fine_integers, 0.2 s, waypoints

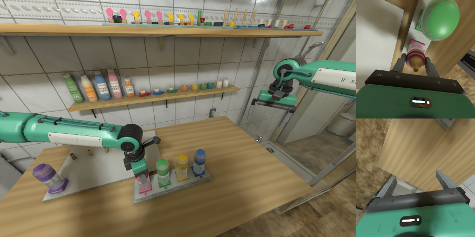R 581 -364 1168, 0 0 -100, 47 88 0, 110. L 428 164 984, 0 0 -100, -86 -51 0, 52. Base. Camera 144 2 1459, 83 2 -55, 3 -100 0
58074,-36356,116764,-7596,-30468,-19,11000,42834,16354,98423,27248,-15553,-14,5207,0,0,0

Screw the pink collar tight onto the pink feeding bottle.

58069,-36344,116776,-7596,-30470,-10,11000,42847,16353,98393,27306,-15528,-44,6609,26,-6,-1
